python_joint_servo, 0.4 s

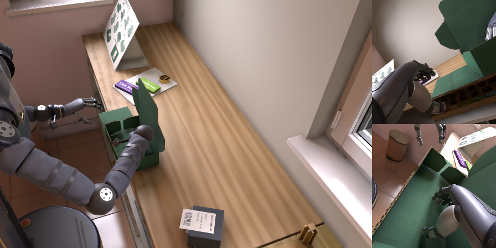R joints 49 28 -67 87 79 -60 -44, 493 -27 836, 1 1 -100, 2 100 1, 70, tips 15 3 124, 21 88 125, 4 88 125, -12 90 122, -27 92 108. L joints -43 11 -3 125 -86 -11 100, 371 231 858, 71 -4 -71, -70 -12 -70, 70, tips 15 -5 124, 21 -89 125, 4 -89 125, -12 -90 121, -27 -91 109. Torso joints 737. Base. Camera 281 -1020 1945, 29 67 -69, 93 -37 4
right.servo_j([0.854, 0.493, -1.162, 1.518, 1.384, -1.046, -0.770])
right.gripper.move(0.070)
right.move_thumb(0.015, 0.003, 0.124)
right.move_index(0.021, 0.088, 0.125)
right.move_middle(0.004, 0.088, 0.125)
right.move_ring(-0.012, 0.090, 0.122)
right.move_little(-0.027, 0.092, 0.108)
left.servo_j([-0.759, 0.189, -0.056, 2.189, -1.497, -0.197, 1.738])
left.gripper.move(0.070)
left.move_thumb(0.015, -0.005, 0.124)
left.move_index(0.021, -0.089, 0.125)
left.move_middle(0.004, -0.089, 0.125)
left.move_ring(-0.012, -0.090, 0.121)
left.move_little(-0.027, -0.091, 0.109)
torso.move(0.737)
base.move(0.000, 0.000, 0.000)

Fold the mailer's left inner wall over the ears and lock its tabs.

right.servo_j([0.843, 0.486, -1.172, 1.490, 1.382, -1.043, -0.787])
right.gripper.move(0.068)
right.move_thumb(0.015, 0.006, 0.125)
right.move_index(0.020, 0.088, 0.125)
right.move_middle(0.004, 0.089, 0.125)
left.servo_j([-0.725, 0.412, -0.250, 1.981, -2.099, -0.619, 2.386])
left.move_little(-0.027, -0.092, 0.108)
torso.move(0.734)
